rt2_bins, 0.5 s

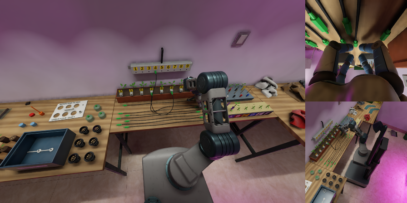R 504 -377 42, -7 -62 -78, 65 -62 44, 29, tips 0 -24 158, 24 0 157, 0 24 157, -24 0 157. Base. Head -8 50. Camera 16 152 725, 64 -9 -77, -14 -99 0

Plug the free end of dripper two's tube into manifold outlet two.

0 127 128 119 128 129 127 209 128 128 128 128 128 128 128 128 128 128 128 128 128 128 128 128 128
